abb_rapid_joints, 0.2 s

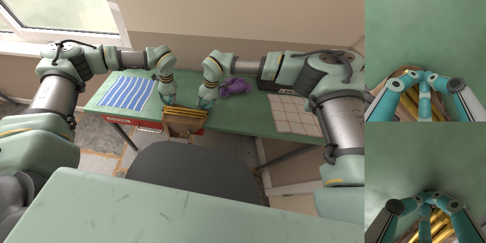R joints 94 14 -106 86 -112 88 44, 531 -30 757, 3 1 -100, -100 -2 -3, 0, tips 0 -5 148, 5 3 148, -9 4 148. L joints 91 32 -100 97 -121 95 36, 524 156 762, 3 1 -100, 100 0 3, 0, tips 0 4 147, 5 -4 148, -5 -4 148. Torso joints 220. Base. Head 10 56. Camera 96 13 1243, 55 10 -83, 17 -99 0
T_ROB_R: MoveAbsJ [94.2,14.2,-106.1,86.1,-112.4,88.0,44.3], vmax, fine, tool0;
T_ROB_R: g_MoveTo 0.0;
T_ROB_R: Set_thumb [0.0,-5.0,147.8];
T_ROB_R: Set_index [5.3,3.3,147.6];
T_ROB_R: Set_middle [-8.9,4.0,147.6];
T_ROB_L: MoveAbsJ [91.4,32.4,-100.4,96.6,-121.0,95.4,35.9], vmax, fine, tool0;
T_ROB_L: g_MoveTo 0.0;
T_ROB_L: Set_thumb [0.0,3.7,146.5];
T_ROB_L: Set_index [4.8,-4.3,147.9];
T_ROB_L: Set_middle [-5.3,-3.8,148.4];
Set_torso [219.9];
Set_base [0.0,0.0,0.0];
Set_head [9.9,55.9];

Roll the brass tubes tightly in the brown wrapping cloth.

T_ROB_R: MoveAbsJ [94.6,14.0,-106.1,84.3,-111.7,88.4,42.4], vmax, fine, tool0;
T_ROB_R: g_MoveTo 49.0;
T_ROB_R: Set_thumb [0.0,27.9,122.9];
T_ROB_R: Set_index [-30.5,-17.7,110.8];
T_ROB_R: Set_middle [29.6,-17.7,110.9];
T_ROB_L: MoveAbsJ [92.0,32.2,-100.3,94.8,-120.2,95.7,34.1], vmax, fine, tool0;
T_ROB_L: g_MoveTo 51.7;
T_ROB_L: Set_thumb [0.0,-25.9,123.7];
T_ROB_L: Set_index [-32.9,18.7,109.4];
T_ROB_L: Set_middle [33.1,18.8,108.7];
Set_base [-0.1,0.0,0.0];
